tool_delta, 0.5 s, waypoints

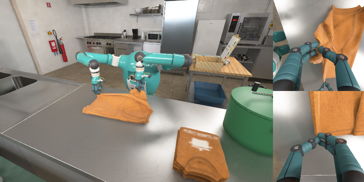R -311 520 927, 0 100 -1, -33 -1 -94, 0, tips 0 -4 143, 12 6 145, -12 6 145. L 21 448 836, 0 100 -1, -44 -1 -90, 0, tips 0 6 143, 12 -7 145, -12 -8 145. Base. Camera 576, 0 48 88, 100 1 0

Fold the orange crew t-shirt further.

R499503498501500500500t500516491i500487494m500485493 L502511496501500497500t500484491i500513494m500513494 B500500500
